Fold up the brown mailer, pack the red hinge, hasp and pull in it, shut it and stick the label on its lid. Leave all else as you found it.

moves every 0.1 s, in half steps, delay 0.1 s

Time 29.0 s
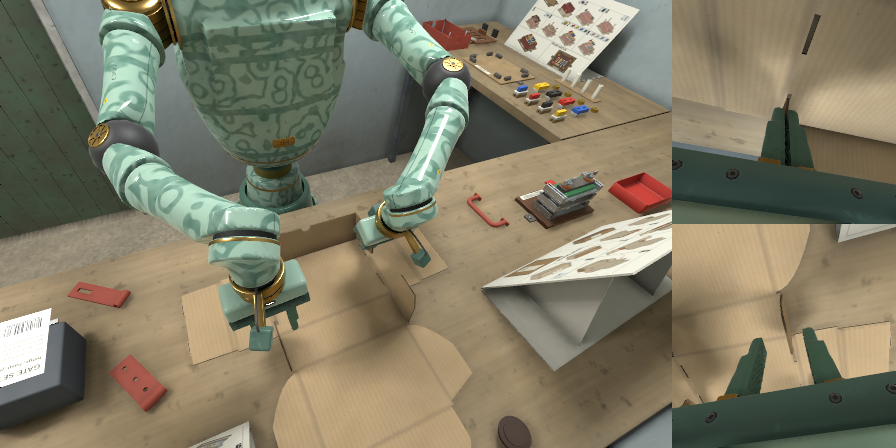C548 R483630306511599496408509461040e423583357 L527648364486593532409500459003e558577412

L499534496462500485500
L498522501462500485500
L497516505474500491500
L497516505489500497500
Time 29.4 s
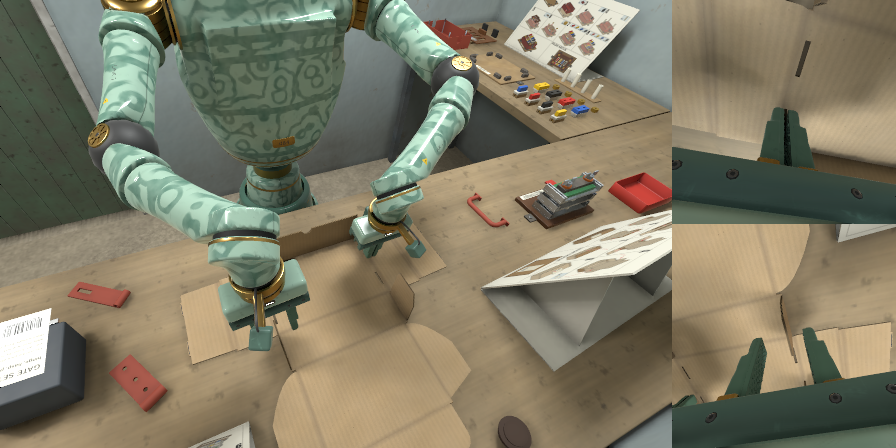C548 R483630306511599496408509461040e423583357 L527651362495599512409500459003e564576416

hold
hold
hold
R499526498498498501488
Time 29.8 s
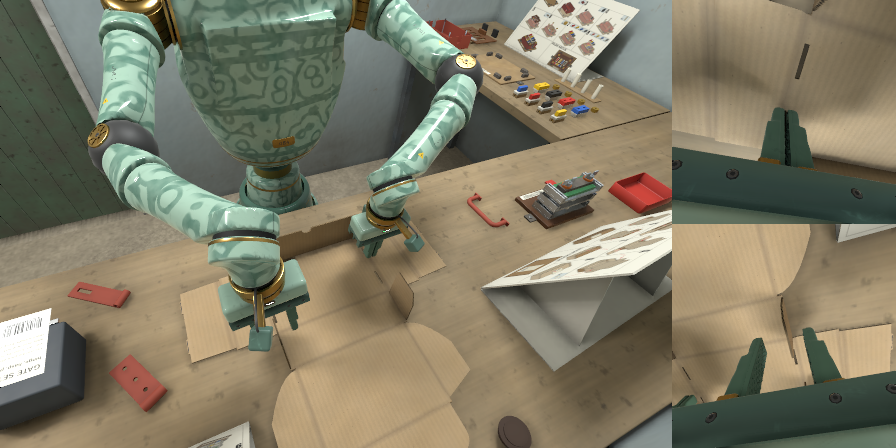C548 R483630306511599496408509461040e423583357 L527652362496600508409500459002e566576417

R499552498498498501473
R502556499 L497516505
R502538499499500498487 L497518505
R502518499
